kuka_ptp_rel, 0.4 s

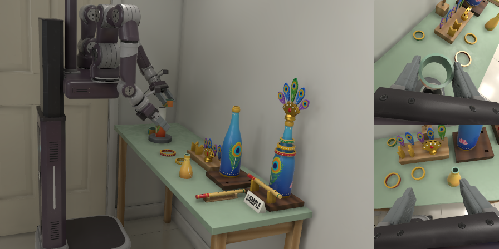R joints 78 3 73 107 99 47 -3, 259 -364 925, 72 6 -69, 8 -100 -1, 81. L joints 5 0 96 54 85 44 40, 455 67 929, 36 -66 -66, -88 -47 0, 57. Torso joints 765. Base. Camera -324 -1879 1356, 41 88 -25, 91 -40 7

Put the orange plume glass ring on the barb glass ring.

L: PTP_REL {A1 7.03, A2 3.10, A3 -1.99, A4 -0.60, A5 -8.23, A6 7.45, A7 -3.00}
L: GRIP(47.1)
